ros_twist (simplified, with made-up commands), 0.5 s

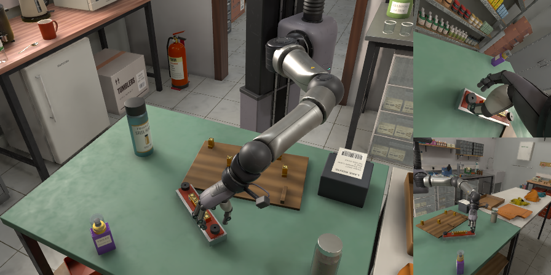R 332 -659 65, 0 0 -100, -50 -87 0, 37, tips 13 14 104, 20 64 105, 5 64 105, -8 34 55. Base. Camera 800 -1006 749, -65 47 -59, 62 79 -5

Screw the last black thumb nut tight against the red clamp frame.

twist: {linear: {x: -0.001, y: -0.001, z: 0.123}, angular: {x: 0.00, y: 0.00, z: 0.00}}
gripper: {position: 0.038}
thumb: {thumb_x: 0.000, thumb_y: 0.000, thumb_z: 0.000}
index: {index_x: 0.000, index_y: 0.000, index_z: 0.000}
middle: {middle_x: 0.000, middle_y: 0.000, middle_z: 0.000}
ring: {ring_x: 0.000, ring_y: 0.000, ring_z: 0.000}
cmd_vel: {linear: {x: 0.000, y: 0.000}, angular: {z: 0.000}}
